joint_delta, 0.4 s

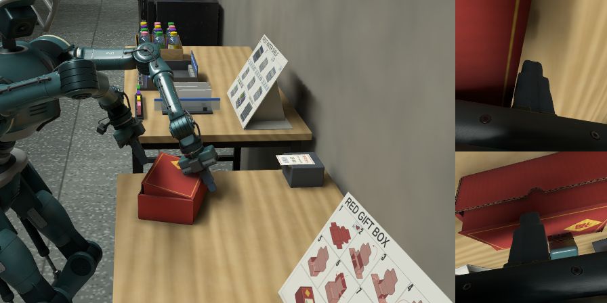R joints 113 7 -115 115 74 -68 110, 412 18 917, 46 1 -89, -2 100 0, 0. L joints 97 10 -124 74 77 -49 -15, 616 56 833, 47 0 -88, 88 0 47, 0. Torso joints 354. Base. Camera 899 -1560 1682, -13 90 -41, 99 17 4

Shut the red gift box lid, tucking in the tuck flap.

R481517540380645495318500 L410495641259774392141500 B500500500
